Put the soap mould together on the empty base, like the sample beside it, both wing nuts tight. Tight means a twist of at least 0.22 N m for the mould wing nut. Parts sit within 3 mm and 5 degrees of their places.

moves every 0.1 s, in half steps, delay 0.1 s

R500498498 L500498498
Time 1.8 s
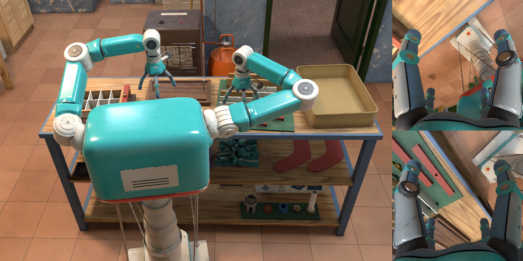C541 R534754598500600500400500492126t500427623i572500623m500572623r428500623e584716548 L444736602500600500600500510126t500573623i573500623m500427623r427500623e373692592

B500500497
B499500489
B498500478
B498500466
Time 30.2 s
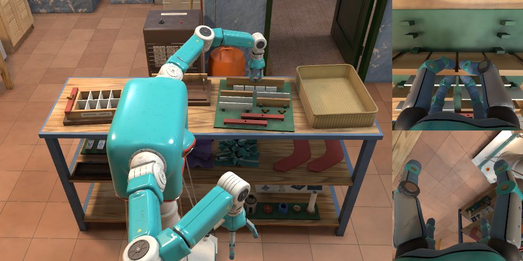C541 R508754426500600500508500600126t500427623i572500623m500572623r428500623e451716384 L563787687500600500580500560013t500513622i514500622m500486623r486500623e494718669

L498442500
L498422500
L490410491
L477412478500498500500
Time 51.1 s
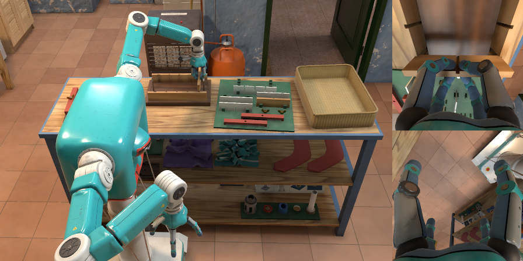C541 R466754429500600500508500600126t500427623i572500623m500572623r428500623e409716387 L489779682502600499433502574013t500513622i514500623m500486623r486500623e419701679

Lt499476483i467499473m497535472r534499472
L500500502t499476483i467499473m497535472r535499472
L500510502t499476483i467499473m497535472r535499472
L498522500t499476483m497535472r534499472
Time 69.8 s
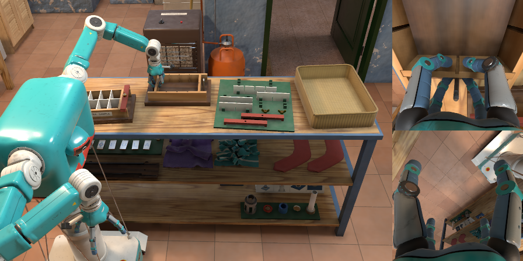C541 R407754434500600500508500600126t500427623i572500623m500572623r428500623e350716392 L434790686499600502567502426032t500523623i523500622m500477623r478500623e368706684

hold
L500488500i499500500m500501500
L500470500
L500446500500498500500
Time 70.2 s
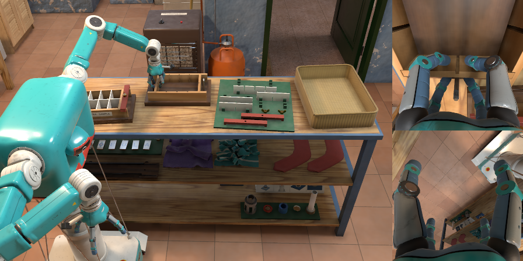C541 R407754434500600500508500600126t500427623i572500623m500572623r428500623e350716392 L434789686499600502567502426034t500524623i524500623m500476623r476500623e367706684

L502424500500496500500
L511422498500486500500
L524438496500470500500
L541462493500456500500
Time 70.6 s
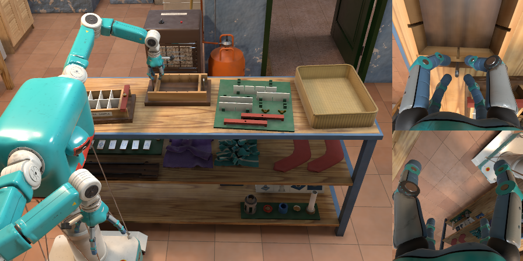C541 R407754434500600500508500600126t500427623i572500623m500572623r428500623e350716392 L436774686499600502573502431034t500524623i524500623m500477623r476500623e366703683

L551484494500444500500
L555496493500438500500
L555498493500436498500
L555498493500434498500e552516488
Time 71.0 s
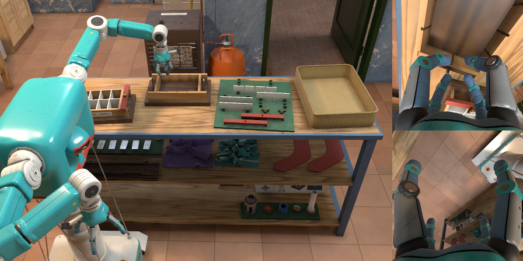C541 R407754434500600500508500600126t500427623i572500623m500572623r428500623e350716392 L447771684498600501594502467034t500524623i523500623m500477623r476500623e377708682

L555498493500434498500
L558498491500436498500
L555500493500436498500
L553500492500436498500
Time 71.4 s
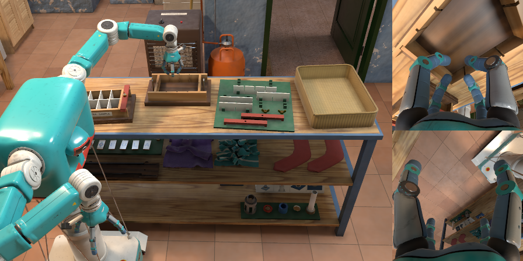C541 R407754434500600500508500600126t500427623i572500623m500572623r428500623e350716392 L458771682499600500600501510034t500524623i523500623m500477623r476500623e386711679

L551498492500438498500
L545498494502448499500
L532498497502462499500
L517498498500478500500
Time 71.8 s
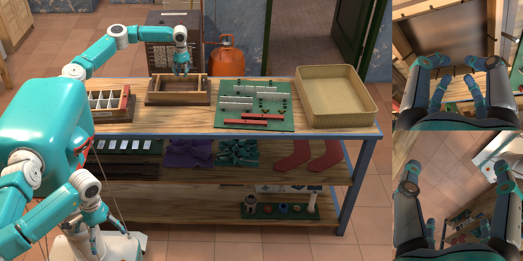C541 R407754434500600500508500600126t500427623i572500623m500572623r428500623e350716392 L470771681499600500584500555034t500524623i523500623m500477623r476500623e398715673

hold
L500498500500498500500
hold
hold
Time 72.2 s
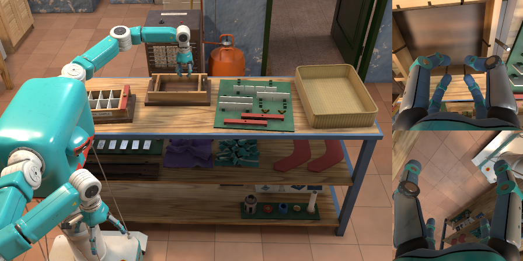C541 R407754434500600500508500600126t500427623i572500623m500572623r428500623e350716392 L472771681499600500580500560034t500524623i523500623m500477623r476500623e400715673

hold
hold
L496498499
hold
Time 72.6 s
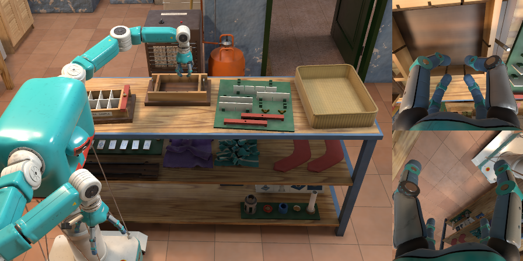C541 R407754434500600500508500600126t500427623i572500623m500572623r428500623e350716392 L472771681499600500580500560034t500524623i523500623m500477623r476500623e400715673

hold
hold
B502500500
B509500500
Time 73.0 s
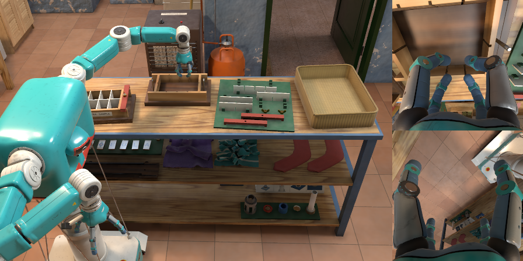C541 R407754434500600500508500600126t500427623i572500623m500572623r428500623e351716392 L471771680499600500580500560034t500524623i523500623m500477623r476500623e400715673

B519500500
L504500501 B530500500
B539500500
B548500501
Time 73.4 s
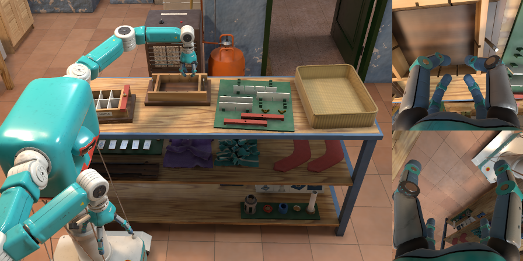C541 R415754433500600500508500600126t500427623i572500623m500572623r428500623e358716391 L479771680500600500580500560034t500524623i523500623m500477623r476500623e407715672

B555500501
B561500501
B565500501
B567500502
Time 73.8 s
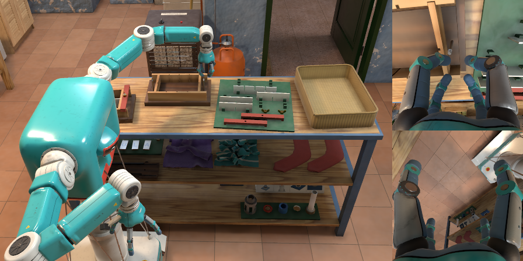C541 R442754432500600500508500600126t500427623i572500623m500572623r428500623e389716389 L506771678499600500580500560034t500524623i523500623m500477623r476500623e438715670

B567500502
B566500502
B563501502
B558501502
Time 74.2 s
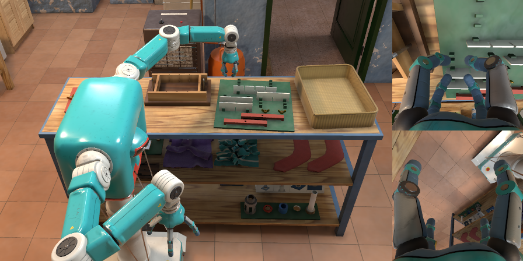C541 R468754430500600500508500600126t500427623i572500623m500572623r428500623e410716388 L532771677499600500580500560034t500524623i523500623m500477623r476500623e459715669

B551501500
B543501498
B534501498
B525501498
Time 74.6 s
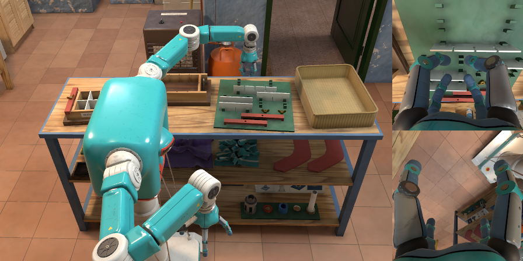C541 R491754429500600500507500600126t500427623i572500623m500572623r428500623e434716386 L553771676499600500579500561034t500524623i523500623m500477623r476500623e481715668

B514501498
hold
hold
hold
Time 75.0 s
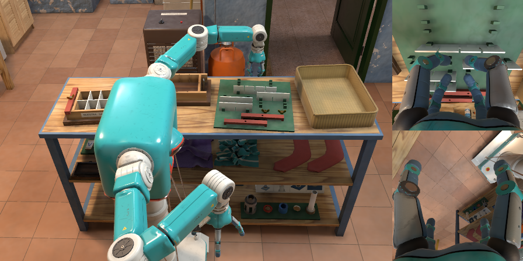C541 R498754428499600500507500600126t500427623i572500623m500572623r428500623e441716386 L560771675499600500579501561034t500524623i523500623m500477623r476500623e488715667

hold
hold
hold
hold
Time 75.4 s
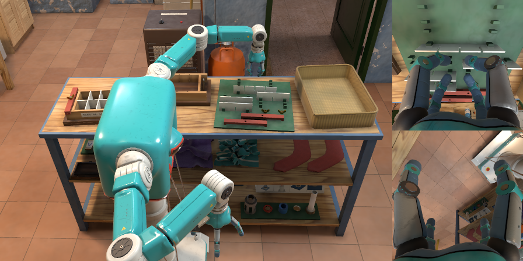C541 R498754428500600500507500600126t500427623i572500623m500572623r428500623e441716386 L560771675499600500579501561034t500524623i523500623m500477623r476500623e488715667

hold
hold
L500514500t500499500i499500500m500502500r501500500 B500500500
L500532498t500494498i491500497m500509497r509500497
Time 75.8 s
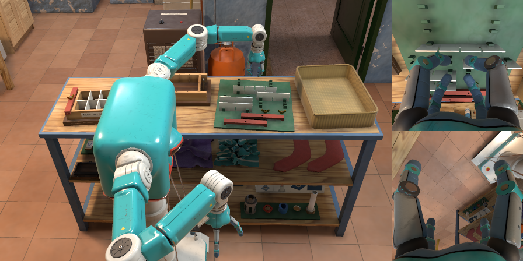C541 R497754428500600500507500600126t500427623i572500623m500572623r428500623e440716386 L560771675499600500579500561034t500524623i523500623m500477623r476500623e488716667

L503556497t500498499i497500499m500503499r503500499
L505570497500502498500t500493497i490500496m500510496r510500496
L502568499t500500501i500500501m500500501r500500501
L500554500t500496499i495500498m500506498r505500498
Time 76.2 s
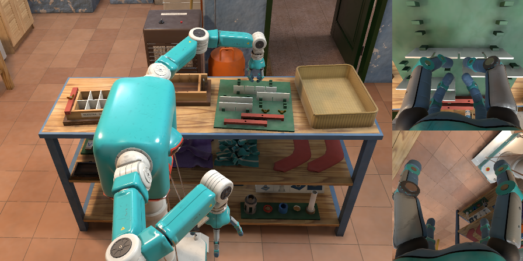C541 R497754428500600500507500600126t500427623i572500623m500572623r428500623e440716386 L561785675500600500580500560021t500518621i516500620m500484620r483500620e489721667

L498540500t500504502i506500503m500494503r495500503
L498526500r495500502
L500512500
L498502500
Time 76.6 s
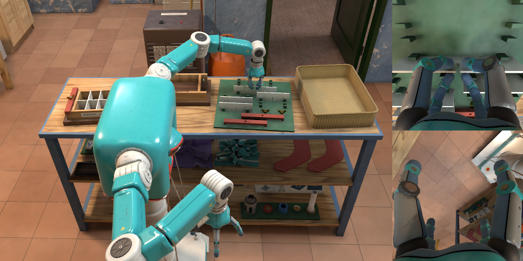C541 R497754428500600500507500600126t500427623i572500623m500572623r428500623e440716386 L561793675500600500580500560025t500520622i519500622m500482622r481500622e490724667

hold
hold
hold
hold
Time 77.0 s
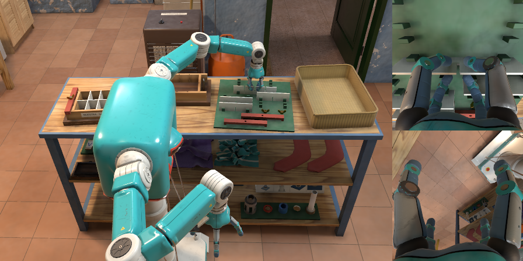C541 R497754428500600500507500600126t500427623i572500623m500572623r428500623e440716386 L561793675500600500580500560029t500522623i521500623m500479623r479500623e490724667

L500496500
L502496500
hold
hold
